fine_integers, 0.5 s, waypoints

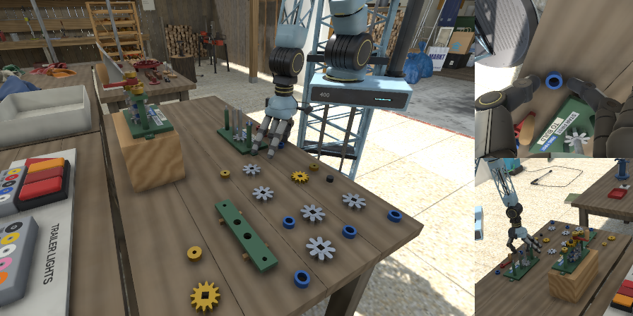R 386 -180 23, 0 0 -100, 96 -27 0, 43, tips 0 -34 176, 30 124 158, 0 32 177, -30 125 157. Base. Camera 1179 -36 436, -79 -31 -52, -36 93 -2
38596,-18022,2298,-25044,-18946,43,4263,0,-3428,17553,3034,12404,15751,0,3165,17749,-3034,12452,15700,0,0,0

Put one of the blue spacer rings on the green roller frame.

38640,-18015,1994,-25082,-18967,-31,730,0,-1866,17165,3034,11443,16411,0,895,17135,-3034,11255,16666,-36,0,8
